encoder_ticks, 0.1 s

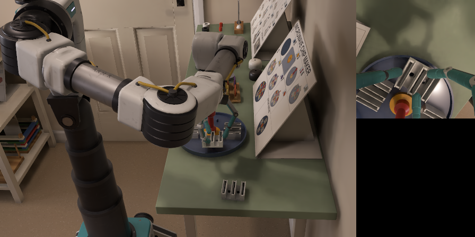R joints 78 32 -89 106 -103 88 76, 427 -31 925, 1 -1 -100, -100 2 -1, 44, tips 0 -31 199, 23 15 199, -23 15 199. Torso joints 430. Base. Camera 477 -1017 1680, -13 81 -57, 99 9 -9
2930,2407,1033,3249,875,3044,2909,44,0,-31,199,23,15,199,-23,15,199,430,0,0,2048

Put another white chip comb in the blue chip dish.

2912,2390,1029,3252,861,3038,2970,44,0,-29,199,24,14,199,-24,14,199,430,0,0,2048
